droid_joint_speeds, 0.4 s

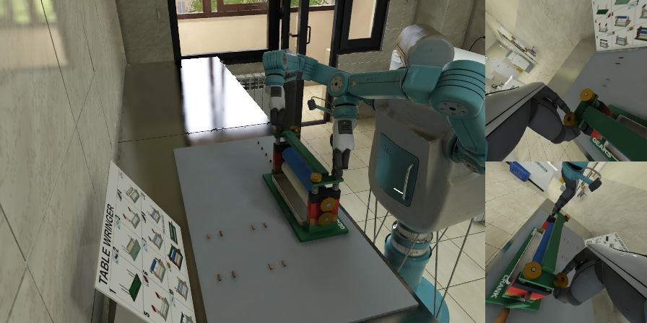R joints 116 48 -83 96 115 -72 -19, 511 -154 215, 0 0 -100, 34 94 0, 18, tips 14 25 124, 16 70 125, 7 45 63. L joints 149 17 -116 105 111 -103 141, 452 148 214, -1 -1 -100, -33 -94 1, 18, tips 16 -24 124, 16 -70 125, 6 -44 64. Torso joints 241. Base. Camera 889 865 713, -21 -84 -50, -97 25 -2

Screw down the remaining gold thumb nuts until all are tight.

[-0.17, -0.32, 0.20, -0.61, 0.38, -0.63, -1.22, 1.00, 0.004, 0.029, -0.004, 0.001, -0.026, -0.005, -0.001, -0.003, 0.014, -0.08, -0.24, -0.19, -0.52, 0.53, -0.26, 0.71, 0.88, -0.001, -0.012, 0.000, -0.003, 0.009, 0.000, 0.000, 0.001, 0.020, 0.000, 0.000, 0.000, 0.000]
